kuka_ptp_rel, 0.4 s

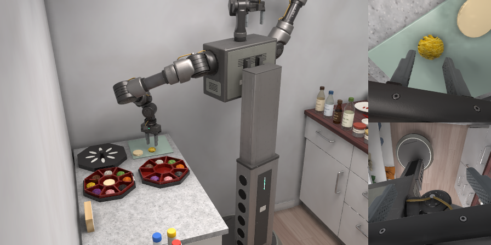R joints 8 144 55 128 -76 77 167, 230 -274 1538, 1 0 -100, 0 -100 0, 110. L joints 59 58 -97 110 -63 -26 74, 362 381 918, 0 0 -100, 89 46 0, 44. Torso joints 939. Base. Camera -1351 1306 1936, 75 -51 -42, -57 -82 -3

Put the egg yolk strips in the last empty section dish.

R: PTP_REL {A1 0.11, A2 -0.06, A3 0.13, A4 0.11, A5 0.06, A6 0.11, A7 0.19}
L: PTP_REL {A1 -3.18, A2 -1.49, A3 -0.33, A4 -4.28, A5 4.17, A6 -0.77, A7 -3.85}
L: GRIP(52.1)
